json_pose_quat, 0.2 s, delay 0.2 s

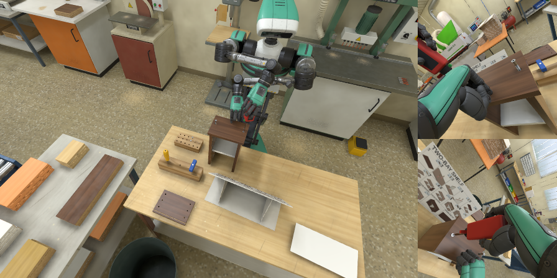R 561 9 485, 3 -32 -95, 100 2 2, 32, tips 14 26 123, 27 76 126, 3 70 125, -12 61 121, -27 66 109. L 515 -75 335, 31 6 -95, -92 -24 -32, 0, tips 21 -44 80, 17 -51 125, 6 -44 75, -10 -40 66, -22 -39 60. Base. Camera 1312 44 1209, -58 -18 -80, -33 94 3
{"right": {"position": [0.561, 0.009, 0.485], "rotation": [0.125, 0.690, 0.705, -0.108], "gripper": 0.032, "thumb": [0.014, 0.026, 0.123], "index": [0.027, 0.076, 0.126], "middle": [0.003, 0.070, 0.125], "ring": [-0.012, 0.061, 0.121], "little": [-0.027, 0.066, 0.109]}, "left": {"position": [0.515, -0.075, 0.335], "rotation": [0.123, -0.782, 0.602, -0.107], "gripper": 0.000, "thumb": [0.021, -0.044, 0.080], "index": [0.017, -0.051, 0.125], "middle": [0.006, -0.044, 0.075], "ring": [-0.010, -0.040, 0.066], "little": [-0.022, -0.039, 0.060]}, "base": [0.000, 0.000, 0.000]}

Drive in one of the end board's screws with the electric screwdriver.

{"right": {"position": [0.566, 0.008, 0.476], "rotation": [0.121, 0.697, 0.698, -0.114], "gripper": 0.017, "thumb": [0.029, 0.074, 0.097], "index": [0.020, 0.035, 0.110], "middle": [0.006, 0.052, 0.118], "ring": [-0.012, 0.060, 0.120]}, "left": {"position": [0.519, -0.074, 0.320], "rotation": [0.119, -0.783, 0.604, -0.095], "thumb": [0.022, -0.045, 0.080], "index": [0.016, -0.056, 0.126], "ring": [-0.010, -0.041, 0.066]}}
